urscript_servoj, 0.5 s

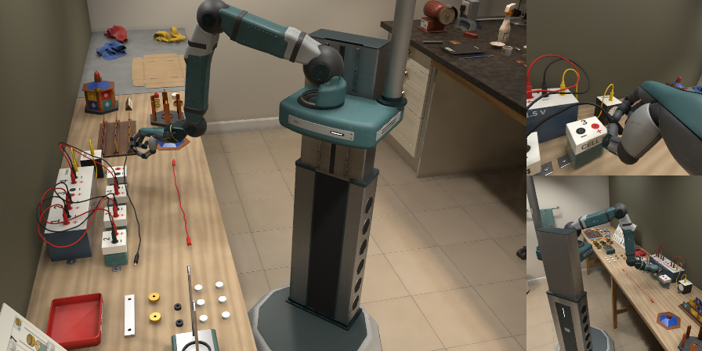R joints 69 63 110 -58 37, 307 -547 126, 53 -35 -78, -15 -94 32, 0, tips 17 36 105, 18 57 107, 6 45 63. Torso joints 828. Base. Camera 1353 645 947, -72 -47 -50, -55 83 1
servoj([1.2008, 1.1024, 1.9283, -1.0178, 0.6478])
rq_move(255)
set_thumb([0.017, 0.036, 0.105])
set_index([0.018, 0.057, 0.107])
set_middle([0.006, 0.045, 0.063])
set_torso([0.828])
set_base([0.000, 0.000, 0.0000])

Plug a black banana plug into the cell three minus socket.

servoj([1.1702, 1.1608, 1.9331, -1.1678, 1.0161])
set_thumb([0.019, 0.044, 0.102])
set_index([0.020, 0.048, 0.101])
set_base([0.000, 0.000, -0.0001])
